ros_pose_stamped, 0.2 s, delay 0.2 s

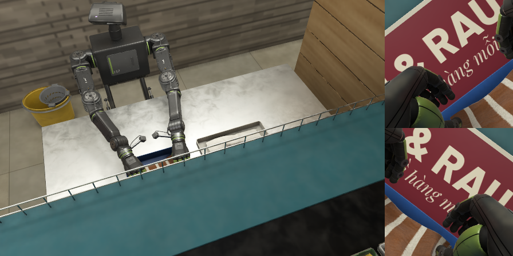R 844 -75 926, 65 16 -74, 72 16 67, 29, tips 15 25 124, 21 69 125, 4 69 125, -13 69 122, -28 71 109. L 848 73 931, 66 -15 -74, -72 15 -67, 29, tips 15 -25 124, 21 -69 125, 4 -69 125, -13 -70 122, -27 -71 110. Base. Camera 1592 -105 2164, -61 20 -77, 34 94 -2
right_pose: {position: {x: 0.8438, y: -0.0749, z: 0.9263}, orientation: {x: 0.581, y: 0.730, z: 0.284, w: 0.220}}
right_gripper: {position: 0.0291}
right_thumb: {thumb_x: 0.0148, thumb_y: 0.0249, thumb_z: 0.1242}
right_index: {index_x: 0.0213, index_y: 0.0691, index_z: 0.1251}
right_middle: {middle_x: 0.0041, middle_y: 0.0689, middle_z: 0.1250}
right_ring: {ring_x: -0.0128, ring_y: 0.0695, ring_z: 0.1217}
right_little: {little_x: -0.0277, little_y: 0.0713, little_z: 0.1093}
left_pose: {position: {x: 0.8477, y: 0.0727, z: 0.9312}, orientation: {x: -0.587, y: 0.725, z: -0.282, w: 0.225}}
left_gripper: {position: 0.0289}
left_thumb: {thumb_x: 0.0147, thumb_y: -0.0249, thumb_z: 0.1241}
left_index: {index_x: 0.0209, index_y: -0.0687, index_z: 0.1254}
left_middle: {middle_x: 0.0038, middle_y: -0.0689, middle_z: 0.1250}
left_ring: {ring_x: -0.0127, ring_y: -0.0697, ring_z: 0.1219}
left_little: {little_x: -0.0273, little_y: -0.0711, little_z: 0.1097}
base: {forward: 0.0000, left: 0.0000, turn_left: 0.000}

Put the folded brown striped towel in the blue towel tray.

right_pose: {position: {x: 0.8445, y: -0.0743, z: 0.9278}, orientation: {x: 0.583, y: 0.727, z: 0.286, w: 0.223}}
right_gripper: {position: 0.0306}
right_thumb: {thumb_x: 0.0154, thumb_y: 0.0235, thumb_z: 0.1242}
right_index: {index_x: 0.0212, index_y: 0.0692, index_z: 0.1250}
right_middle: {middle_x: 0.0041, middle_y: 0.0690, middle_z: 0.1249}
right_ring: {ring_x: -0.0128, ring_y: 0.0708, ring_z: 0.1217}
right_little: {little_x: -0.0277, little_y: 0.0729, little_z: 0.1093}
left_pose: {position: {x: 0.8478, y: 0.0729, z: 0.9325}, orientation: {x: -0.587, y: 0.724, z: -0.284, w: 0.225}}
left_gripper: {position: 0.0309}
left_thumb: {thumb_x: 0.0147, thumb_y: -0.0240, thumb_z: 0.1244}
left_index: {index_x: 0.0208, index_y: -0.0698, index_z: 0.1253}
left_middle: {middle_x: 0.0038, middle_y: -0.0700, middle_z: 0.1250}
left_ring: {ring_x: -0.0126, ring_y: -0.0697, ring_z: 0.1219}
left_little: {little_x: -0.0274, little_y: -0.0722, little_z: 0.1097}
